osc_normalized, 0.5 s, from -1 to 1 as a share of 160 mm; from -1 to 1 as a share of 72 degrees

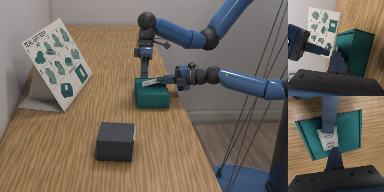R 589 -12 899, 4 20 -98, 2 98 20, 0. L 522 -15 878, 93 -30 -21, -22 1 -98, 0. Base. Camera 792 1488 1492, -12 -90 -41, -99 12 4

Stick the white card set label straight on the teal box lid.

[-0.027, 0.000, -0.156, 0.000, 0.001, -0.007, 1.00, -0.003, -0.005, -0.020, 0.000, 0.000, 0.000, 1.00, 0.000, 0.000, 0.000]
